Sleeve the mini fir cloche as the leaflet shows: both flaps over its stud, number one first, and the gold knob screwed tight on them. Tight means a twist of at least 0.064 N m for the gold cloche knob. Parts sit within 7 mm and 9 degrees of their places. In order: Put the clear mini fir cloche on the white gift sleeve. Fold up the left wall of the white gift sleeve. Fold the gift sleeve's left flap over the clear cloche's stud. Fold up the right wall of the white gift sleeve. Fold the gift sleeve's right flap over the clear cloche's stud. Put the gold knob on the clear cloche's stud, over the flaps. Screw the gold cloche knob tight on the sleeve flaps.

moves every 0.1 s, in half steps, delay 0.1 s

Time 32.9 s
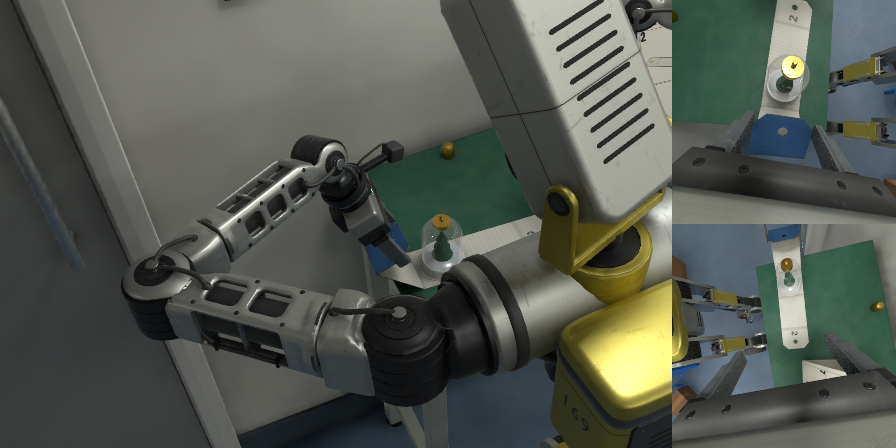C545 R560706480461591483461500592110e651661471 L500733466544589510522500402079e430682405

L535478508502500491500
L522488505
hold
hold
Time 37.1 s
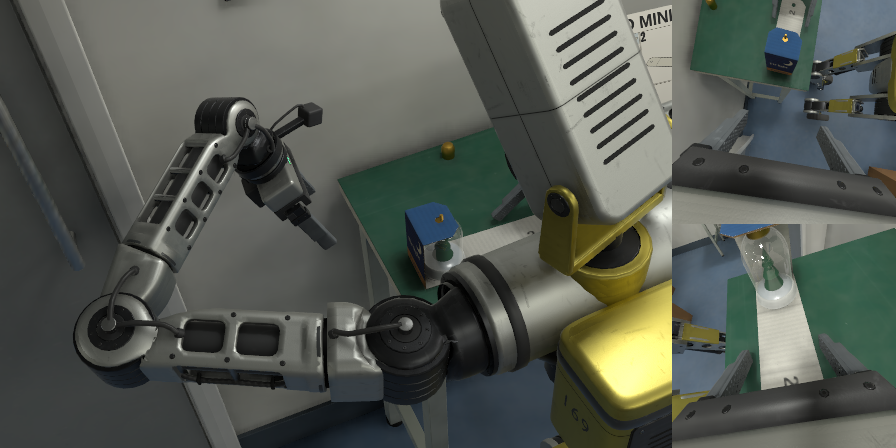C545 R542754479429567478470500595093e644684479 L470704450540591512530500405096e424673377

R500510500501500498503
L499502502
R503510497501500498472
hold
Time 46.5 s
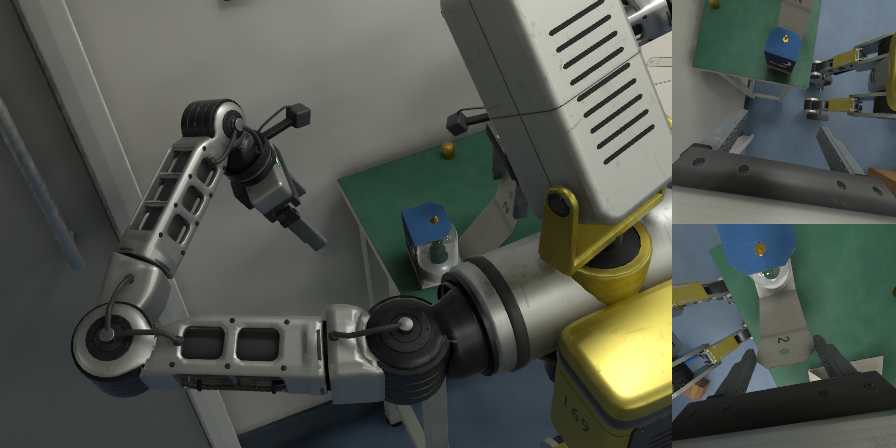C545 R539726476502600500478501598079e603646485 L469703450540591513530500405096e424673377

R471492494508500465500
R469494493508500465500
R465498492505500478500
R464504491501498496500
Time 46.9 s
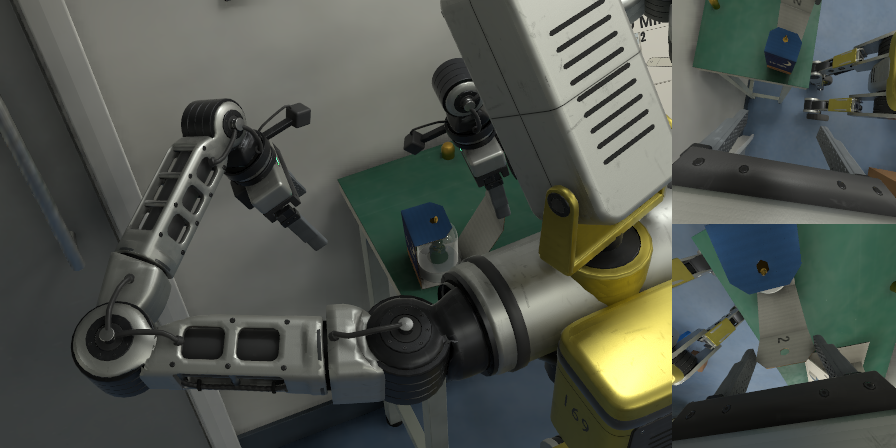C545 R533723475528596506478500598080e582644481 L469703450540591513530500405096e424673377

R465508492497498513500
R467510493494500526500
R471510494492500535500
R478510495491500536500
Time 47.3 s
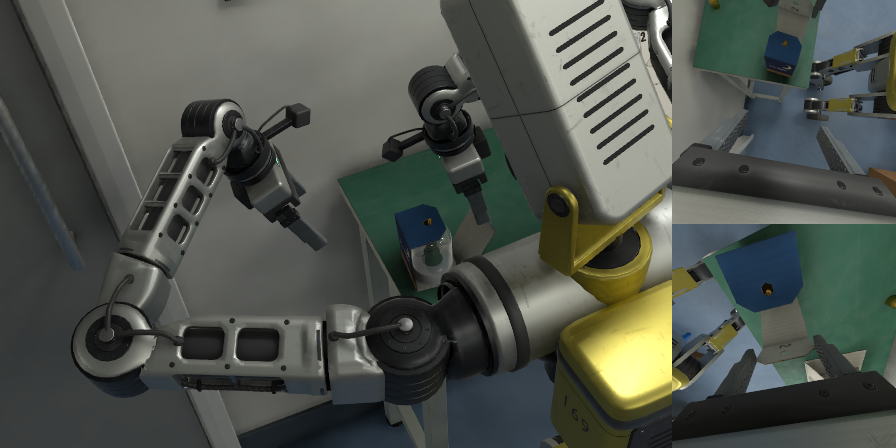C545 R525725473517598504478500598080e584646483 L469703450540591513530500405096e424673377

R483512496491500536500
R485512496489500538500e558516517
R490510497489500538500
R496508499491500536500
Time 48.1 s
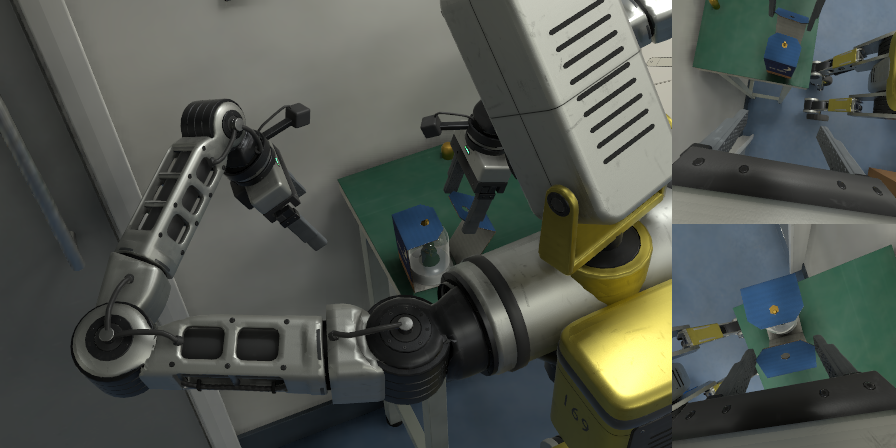C545 R522728472463593493478499598080e612657489 L469703450540591513530500405096e424673377

R520514504
R533526507497500500500
R541536507499500492500
R542544509500500490500
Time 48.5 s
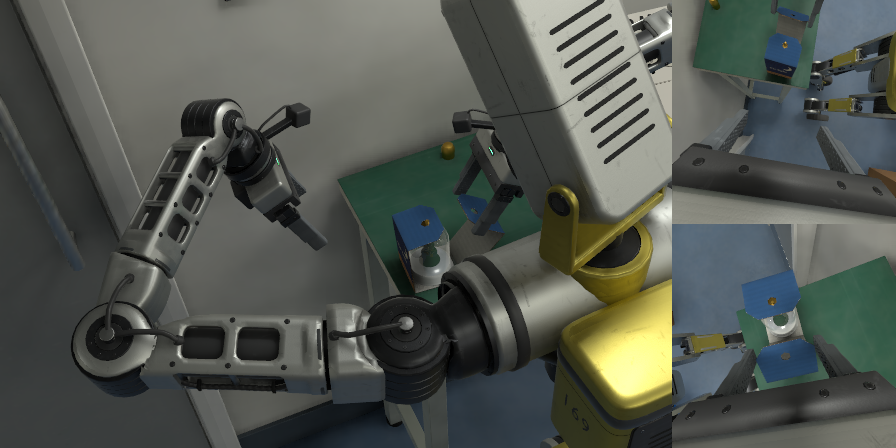C545 R527732473454588490478500598079e621662488 L469703450540591513530500405096e424673377

R539552509502500488500e510512500
R533556507500500487500e497510503
R525560505500500487500
R519560502502500488500
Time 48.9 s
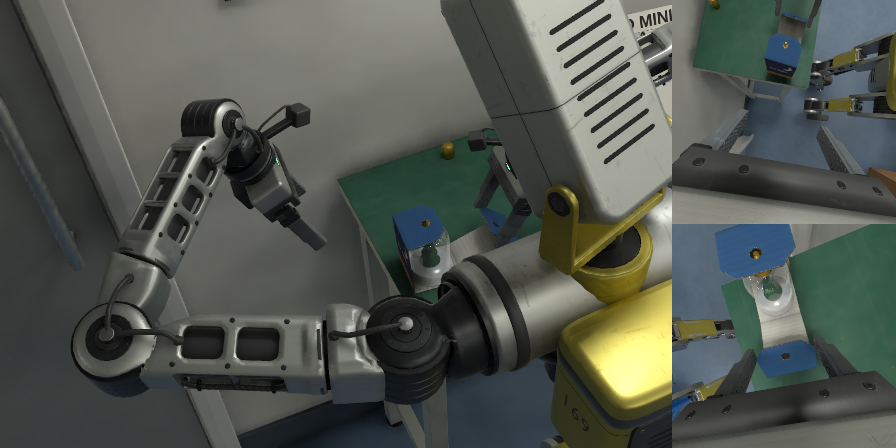C545 R535743475461592491478501598080e621665489 L469703450540591513530500405096e424673377

R512550502502500491500
R506536502502500494500
R503522500
R500506500
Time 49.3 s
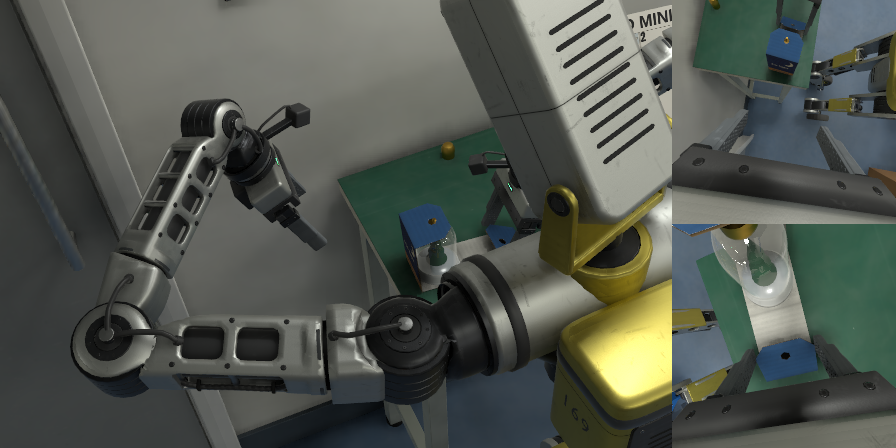C545 R537753476466594492478500597080e618668490 L469703450540591513530500405096e424673377

R500484500499500502500
R497462500498500506500
R488446498496500507500
R480436496498500509500e509472492
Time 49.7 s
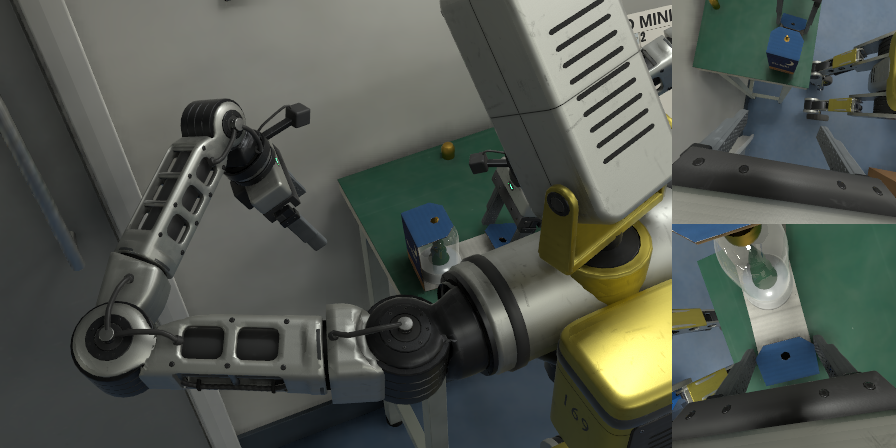C545 R536748476464593492478500597079e621666489 L469703450540591513530500405096e424673377

R469436493498500512500e501470493
R464440491498500512500
R456446490497500510500
R452454489497500510500
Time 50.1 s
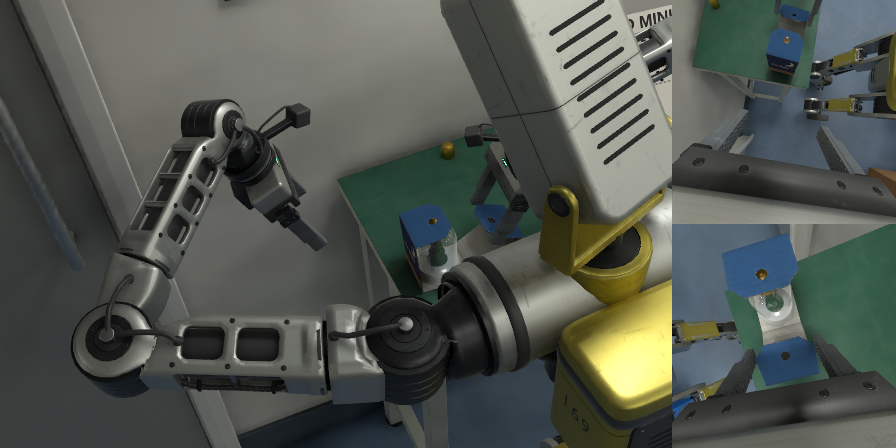C545 R530735474457590490478500597079e620661488 L469703450540591513530500405096e424673377

R456466490497500510500
R462478492498500509500
R478488495
hold
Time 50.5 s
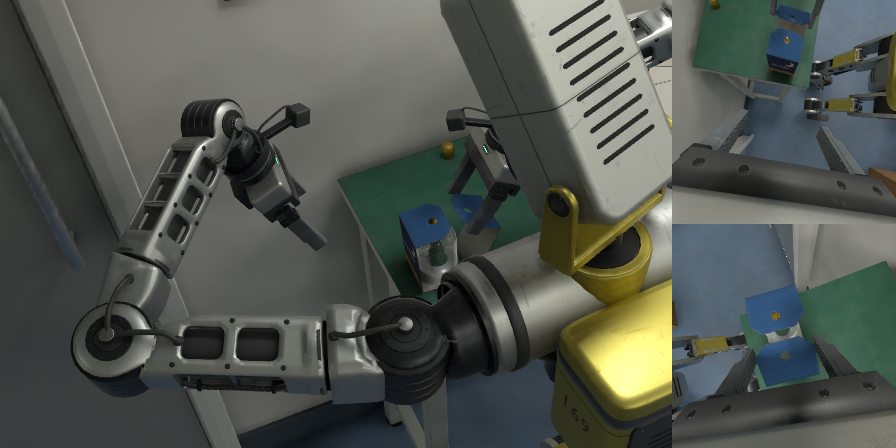C545 R521728472451587489478500597079e616660489 L469703450540591513530500405096e424673377

hold
hold
hold
R482496493502500501500
R463490485504500501500
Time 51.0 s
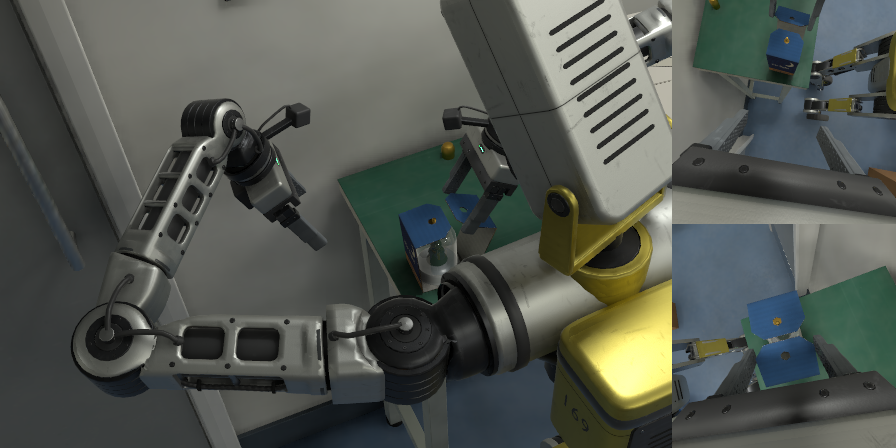C545 R520728472451587489478500597079e615659489 L469703450540591513530500405096e424673377

R453490482
R453494485501500498500
R469502490503500487500
R485510496506500474500e434472492
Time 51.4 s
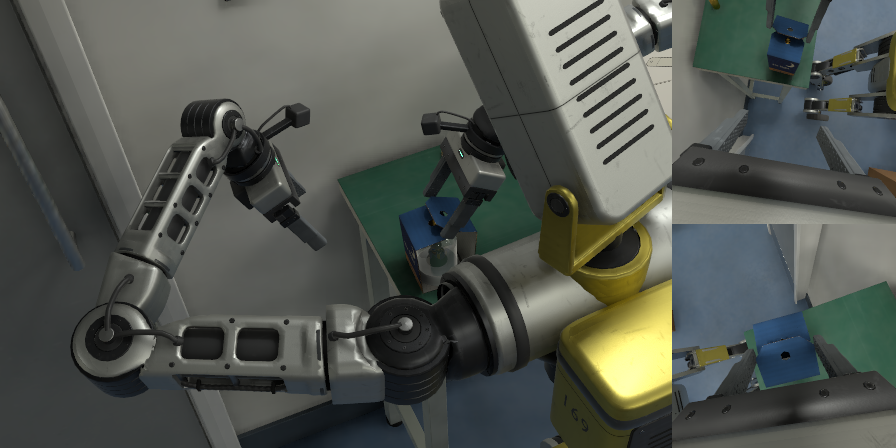C545 R511726468452587491478498597079e603657489 L469703450540591513530500405096e424673377

R494512498508500468500
R500514500510500466500
R502516501510500466500
R503514503510500469500
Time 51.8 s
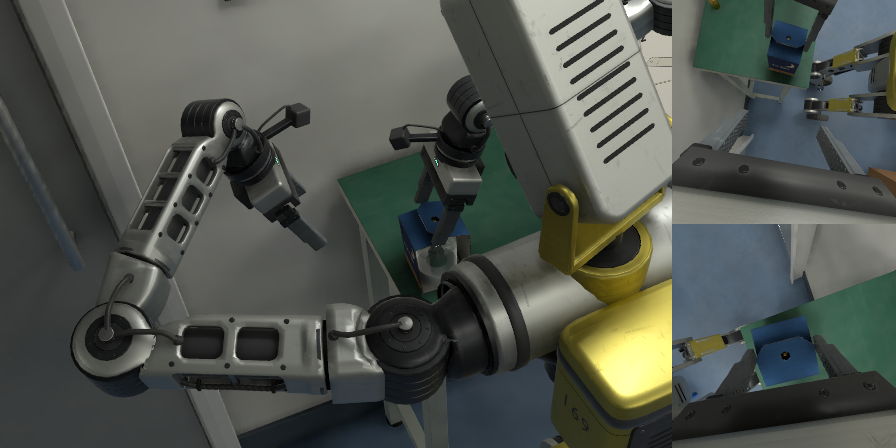C545 R510729468474597497477497597079e588652486 L469703450540591513530500405096e424673377

R503510500505500481500
R503506503502500494513
hold
hold
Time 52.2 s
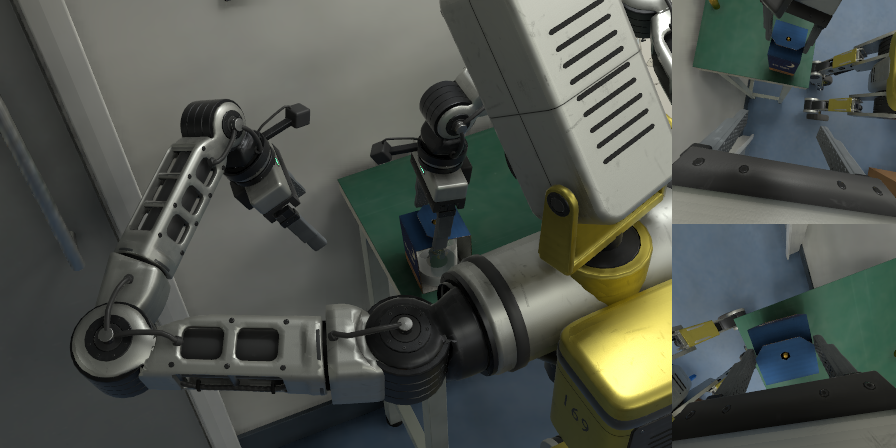C545 R510730468486599500477497597093e584651485 L469703450540591513530500405096e424673377

hold
hold
hold
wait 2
R505474507
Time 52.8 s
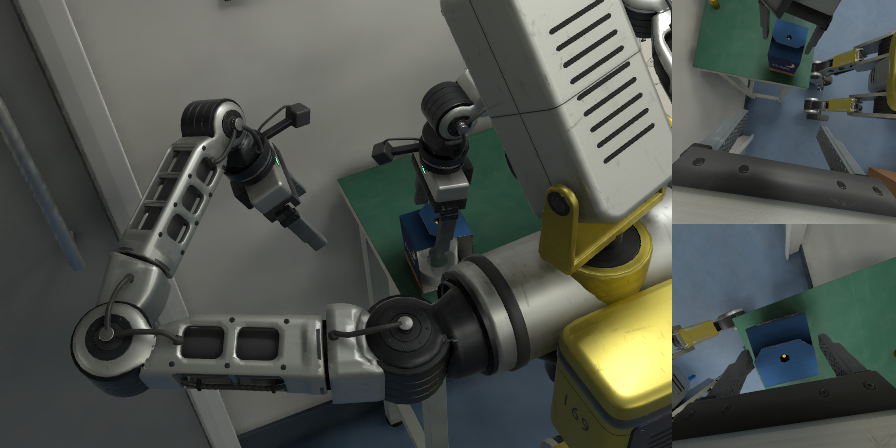C545 R510731468485599500477497597092e584651485 L469703450540591513530500405096e424673377

R510450516500498500497
R511450530504484498500
R511468540507470495497
R512482551507464495500
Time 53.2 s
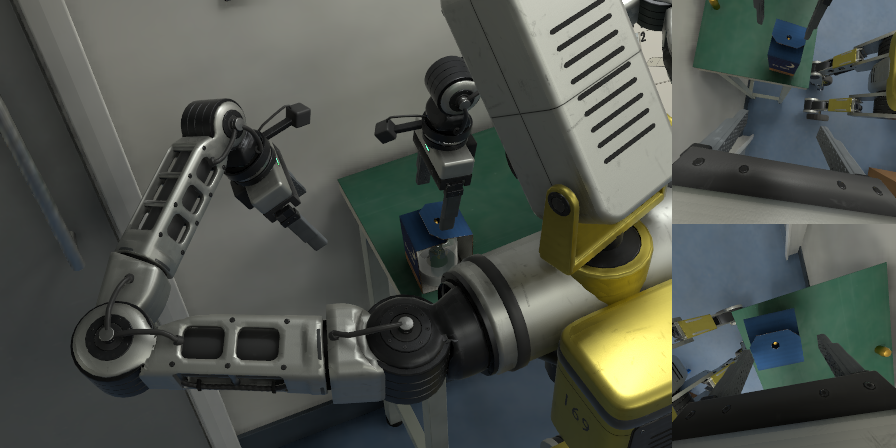C545 R513721474487599501466494594086e589649485 L469703450540591513530500405096e424673377

R511490559507462495497
R512492561507462495500
R512494561508462496497
R512496561508464496500
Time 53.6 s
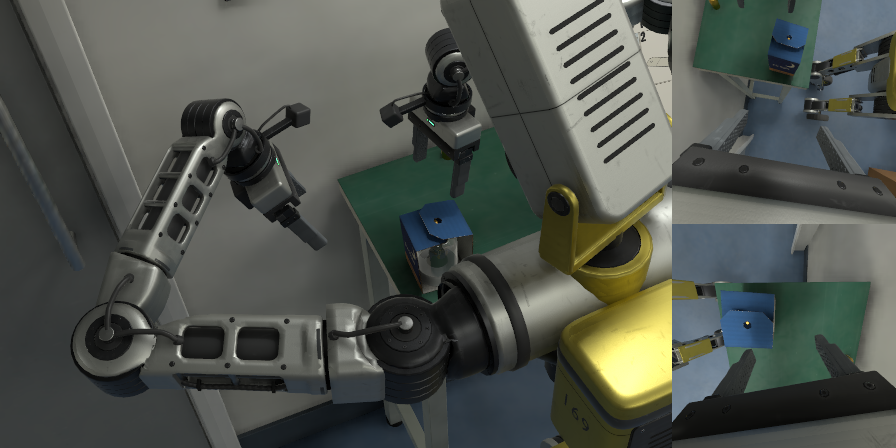C545 R515719487489599503441491580080e592652487 L469703450540591513530500405096e424673377

R512500561508464496497
R510504560508462496500
R510508557508462496497
R510512557508462496500
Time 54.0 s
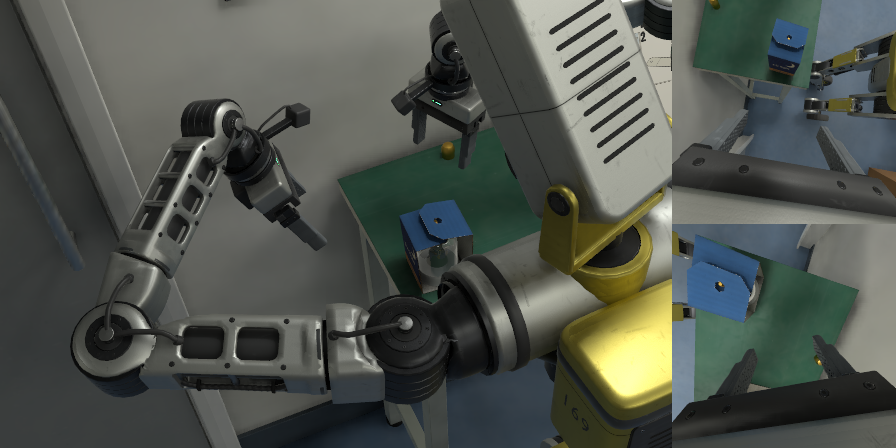C545 R517720500491599505421489560074e594656489 L469703450540591513530500405096e424673377

R510514557508462496497e499514504
R511520556507462495500e497514503
R510524554508464496497
R510528554508464496500
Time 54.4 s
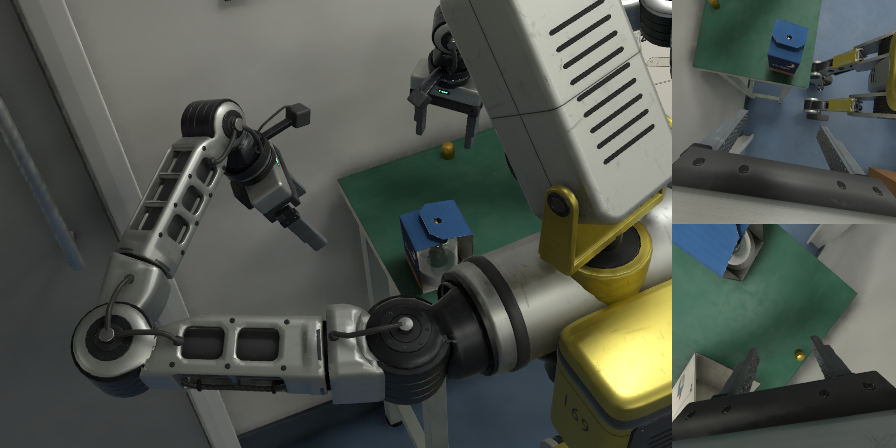C545 R520724512492599508407489535068e593659490 L469703450540591513530500405096e424673377

R510532554508462496497
R508532553508462496500
R508532553508462496497
R509532552508462496500
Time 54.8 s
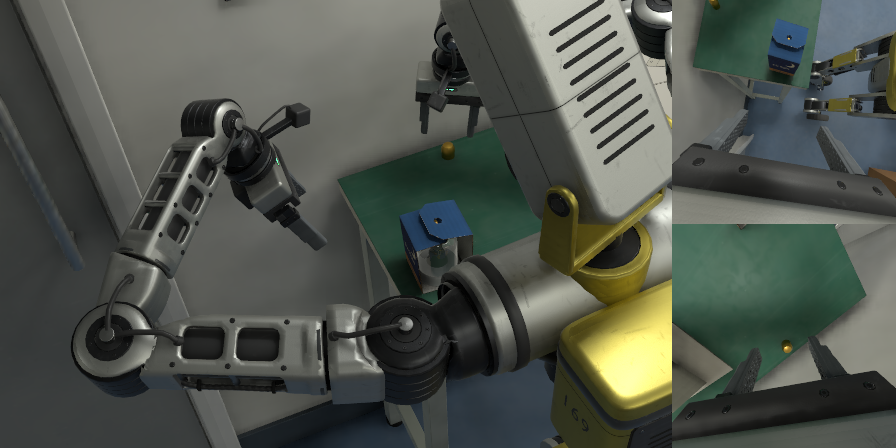C545 R522731524492599511401491507062e592665491 L469703450540591513530500405096e424673377

R509532552508464496500
R507526545508470496500
R506520534505478497500
R503510518504488498500
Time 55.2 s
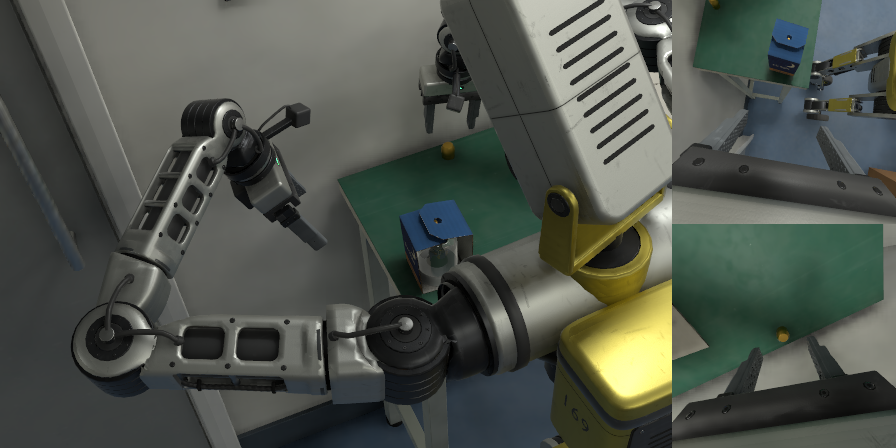C545 R523737533492599514401494484062e591670492 L469703450540591513530500405096e424673377

R501504506500496500503
hold
R498500499500500500497
hold
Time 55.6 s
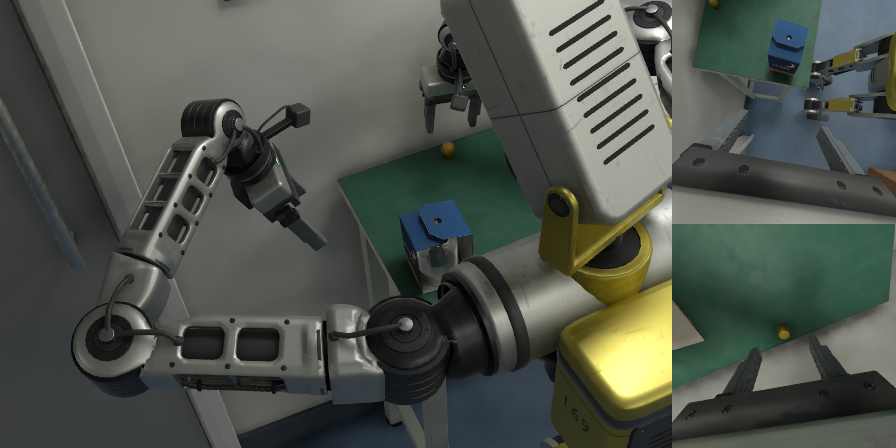C545 R523738534491599514402494482063e590671492 L469703450540591513530500405096e424673377

R500498500500500500497
hold
hold
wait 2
R497520503498500496497
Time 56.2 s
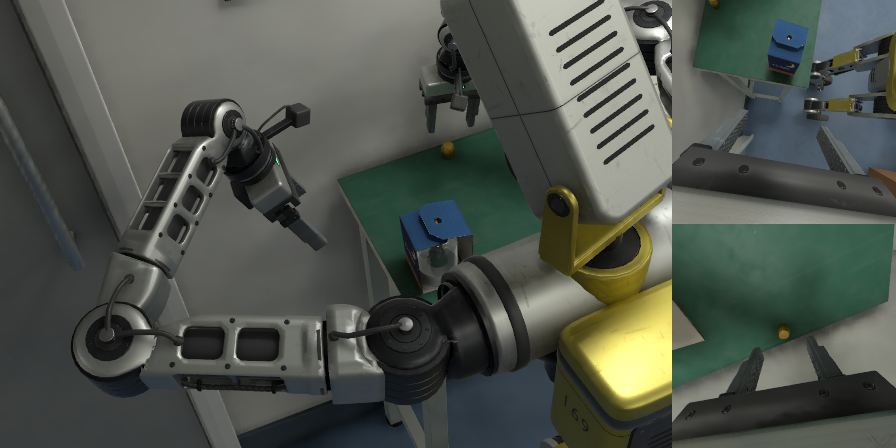C545 R523737534491599514402494482060e590671492 L469703450540591513530500405096e424673377

R495538509496500492500
R494550511495500491497
R495548509496500492500
R496546505498500496497
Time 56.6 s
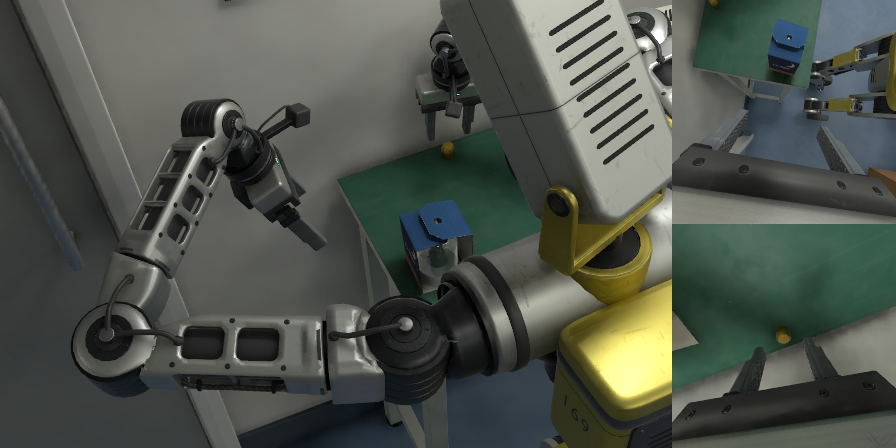C545 R522745536497599511402499482054e582677491 L469703450540591513530500405096e424673377

R499542502
R500534503500500500497
R500526500
R498514499500500500497
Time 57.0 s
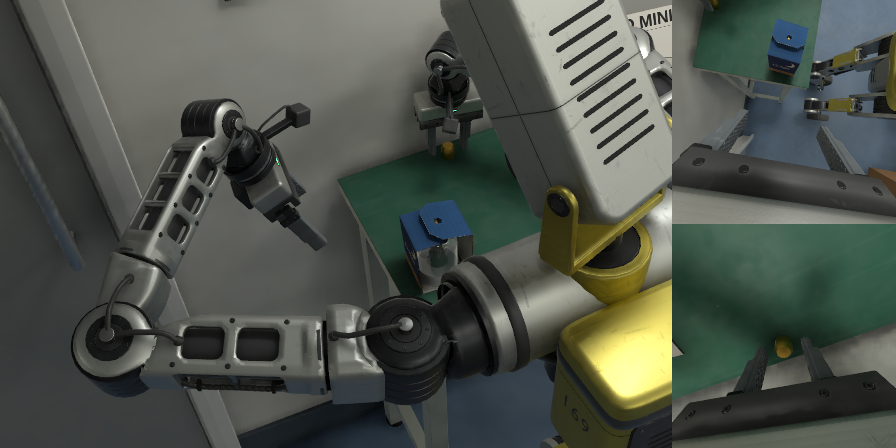C545 R522753536498599511402500482048e580682490 L469703450540591513530500405096e424673377

R500504500
hold
hold
R500500500500500500465
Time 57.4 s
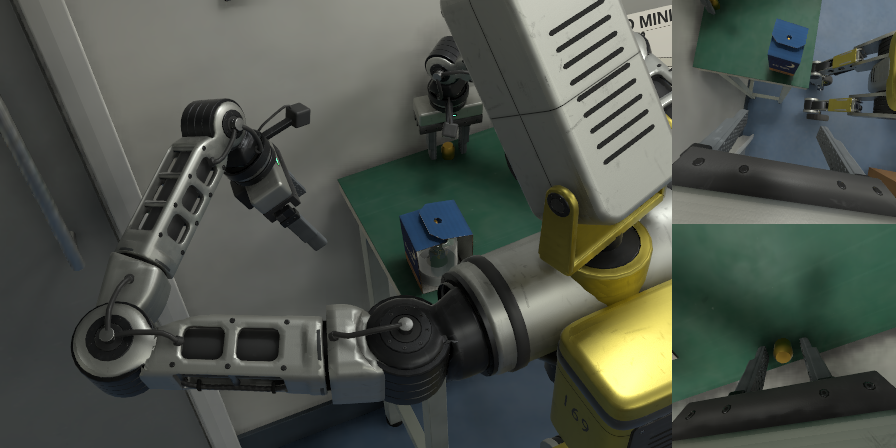C545 R522755536498599511402500482045e580682490 L469703450540591513530500405096e424673377

hold
R500500500
hold
R500486497
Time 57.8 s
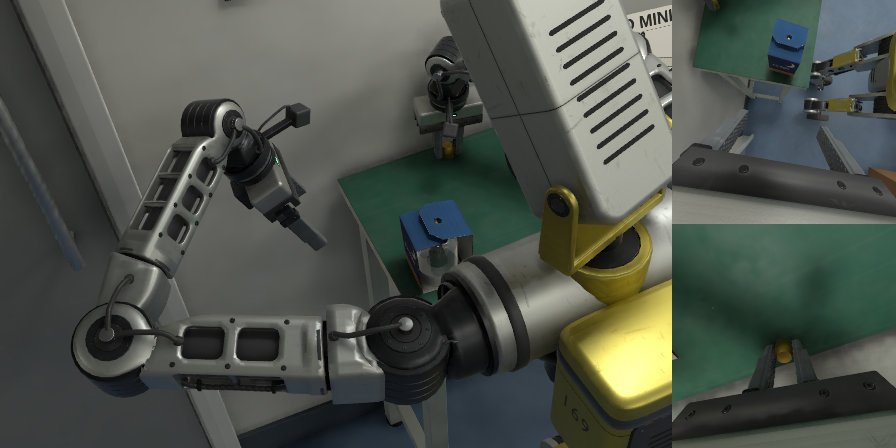C545 R522755536498599511402500482024e580682490 L469703450540591513530500405096e424673377

R499460494
R497436485
R496420471
R493420452e520438501
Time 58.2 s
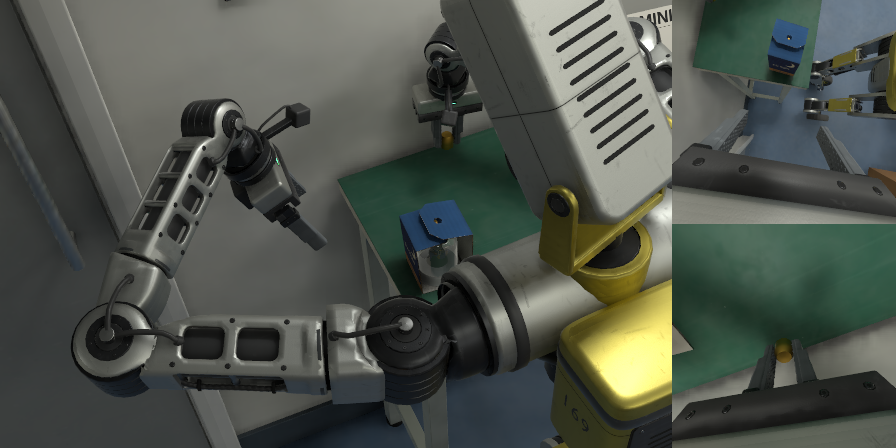C545 R522742533498599511402500482024e584674491 L469703450540591513530500405096e424673377

R489428434e523440498
R490442421
R487452415
R486458410
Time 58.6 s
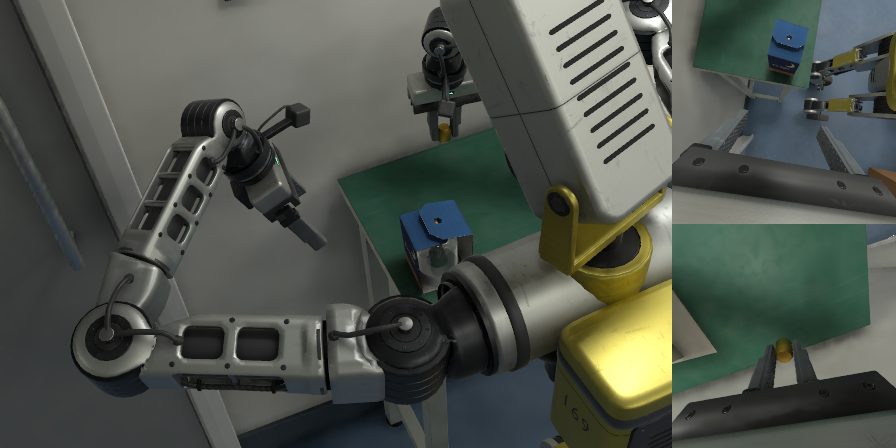C545 R519729517498599511402500482024e589663490 L469703450540591513530500405096e424673377

R484460409
R484462409
R485466408
R485474405
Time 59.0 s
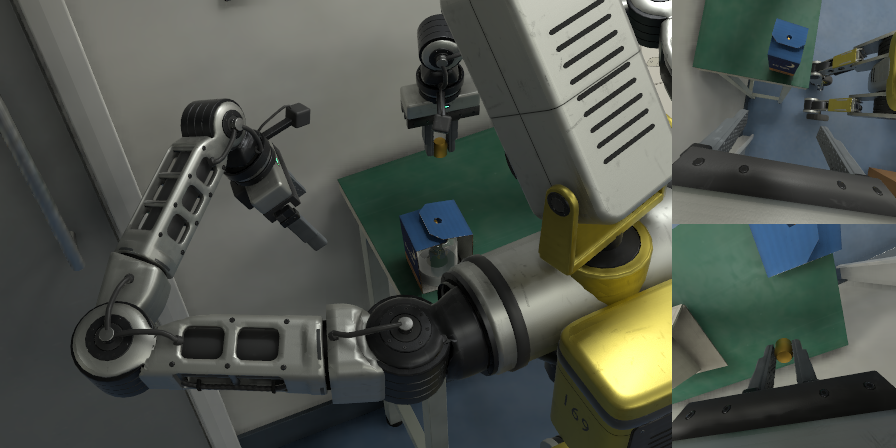C545 R516721497498599511402500482024e588656488 L469703450540591513530500405096e424673377

R484482404e479470485
R484490409
R486498419
R491502436
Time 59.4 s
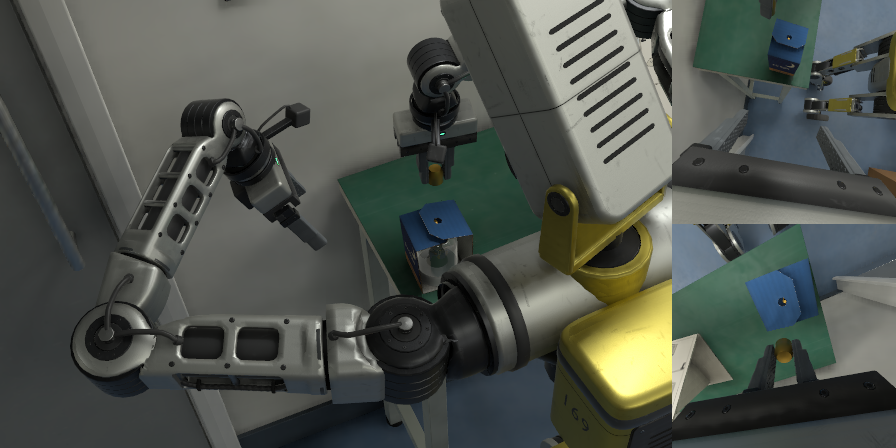C545 R513718478498599511402500482024e584651485 L469703450540591513530500405096e424673377

R493502455
R496502473
R499502489
R500500497
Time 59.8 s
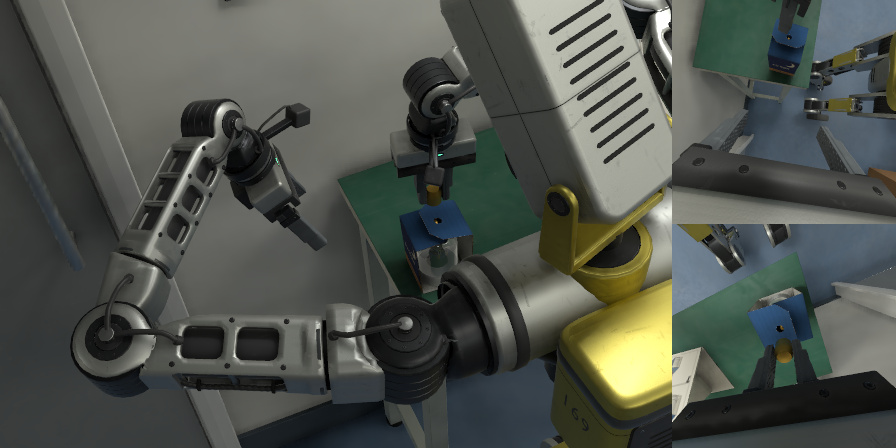C545 R512719471498599511402500483024e581650484 L469703450540591513530500405096e424673377

hold
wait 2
R501518493
R500532487
R502534488
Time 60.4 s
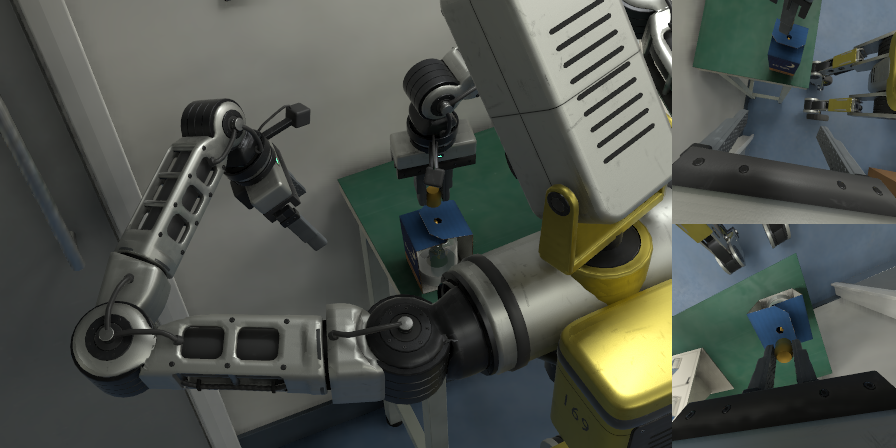C545 R512721470498599510402500482024e580651484 L469703450540591513530500405096e424673377

R502526494
R501520498
R500516500
R500512500
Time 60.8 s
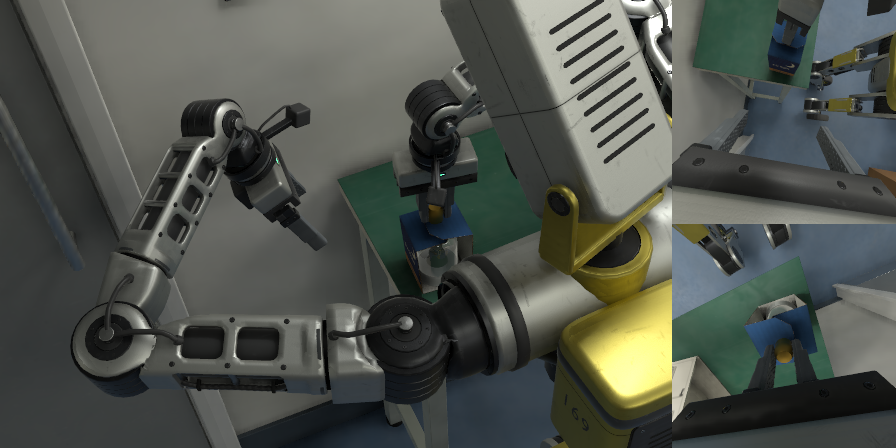C545 R512727469498599511402500482024e579653485 L469703450540591513530500405096e424673377

R500510500
R500508500
hold
hold
R500504500500500500515
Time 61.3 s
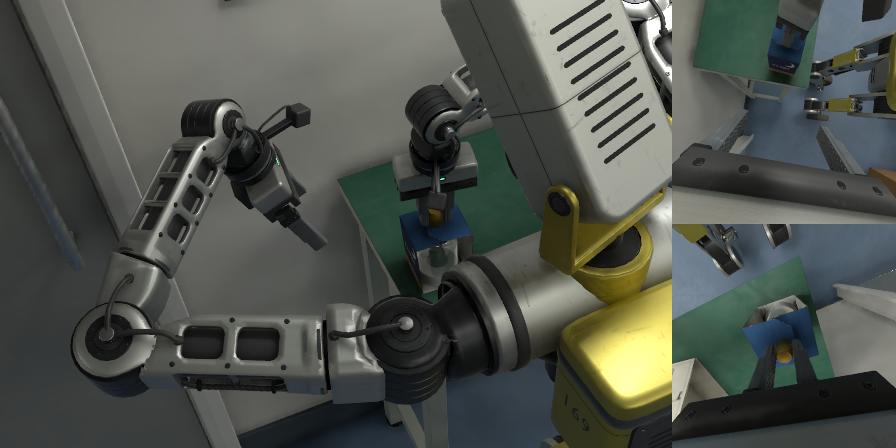C545 R512728469498599511402500482024e579654485 L469703450540591513530500405096e424673377

R500502500497500500509
R500500500488500498500
R501498498480494496500
R500500497485458496500
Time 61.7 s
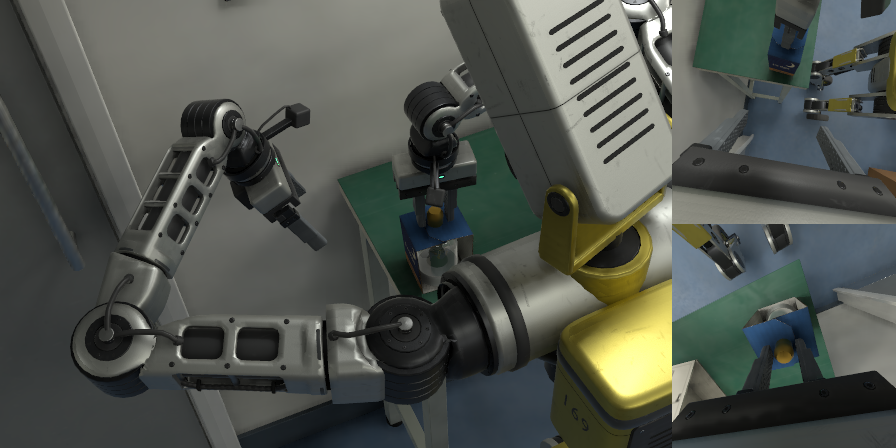C545 R512728468500600503402500481033e580656486 L469703450540591513530500405096e424673377

R498500499494418498500e502514504
R500498500498400499500
R502498501500398500500
R500500500500398500500
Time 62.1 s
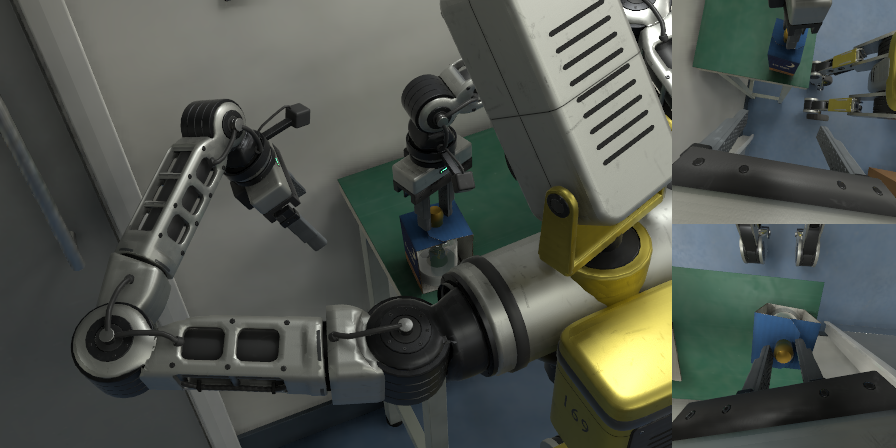C545 R512727468500600500435500424033e581660487 L469703450540591513530500405096e424673377

R500502500500412500486
R500502500500484500500e500498500
R500504500500564500500
R500506500500604500500
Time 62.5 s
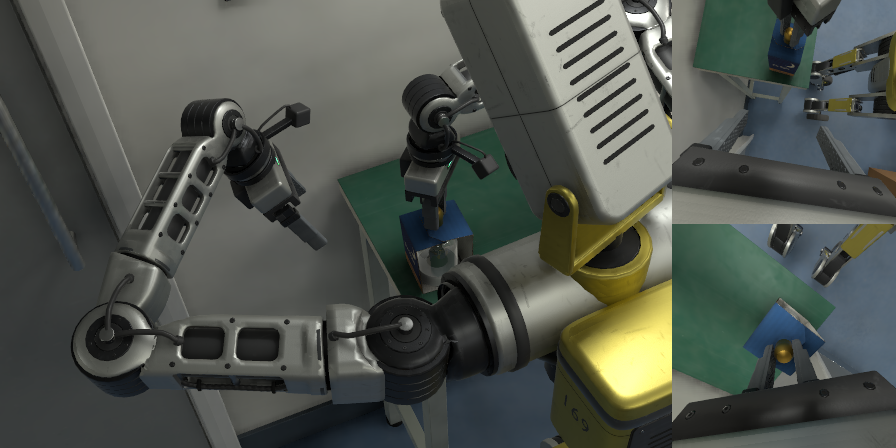C545 R512728468500600500446500416024e581660488 L469703450540591513530500405096e424673377

R500506500500612500494
R500508500500614500500e498480493
R500508500500612500500e496478492
R500508500500612500500e492480491
